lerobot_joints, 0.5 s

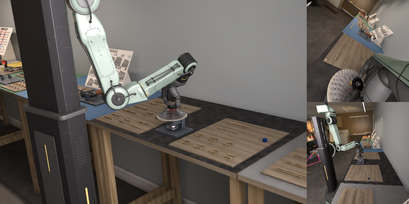R joints 29 6 106 41 -113 -83, 464 -78 114, 0 0 -100, 34 94 0, 21, tips 22 29 129, 23 84 131, 8 53 89, -13 48 79. Torso joints 791. Base. Camera -893 -1220 691, 70 65 -29, 66 -75 -8
{"j1.pos": 29.2, "j2.pos": 6.3, "j3.pos": 106.2, "j4.pos": 40.5, "j5.pos": -113.2, "j6.pos": -83.2, "grip.pos": 18, "thumb_x.pos": 21.7, "thumb_y.pos": 28.5, "thumb_z.pos": 129.0, "index_x.pos": 22.7, "index_y.pos": 84.3, "index_z.pos": 130.8, "middle_x.pos": 8.2, "middle_y.pos": 52.5, "middle_z.pos": 89.1, "ring_x.pos": -13.4, "ring_y.pos": 48.1, "ring_z.pos": 79.2, "t1.pos": 791.2, "forward.pos": 0.0, "left.pos": 0.0, "turn_left.pos": 0.0}

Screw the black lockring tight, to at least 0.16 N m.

{"j1.pos": 29.2, "j2.pos": 6.4, "j3.pos": 106.1, "j4.pos": 40.4, "j5.pos": -113.2, "j6.pos": -83.0, "grip.pos": 14, "thumb_x.pos": 21.8, "thumb_y.pos": 30.8, "thumb_z.pos": 128.1, "index_x.pos": 22.7, "index_y.pos": 81.1, "index_z.pos": 130.0, "middle_x.pos": 8.2, "middle_y.pos": 52.8, "middle_z.pos": 88.7, "ring_x.pos": -13.4, "ring_y.pos": 48.1, "ring_z.pos": 79.3, "t1.pos": 791.1, "forward.pos": 0.0, "left.pos": 0.0, "turn_left.pos": 0.0}
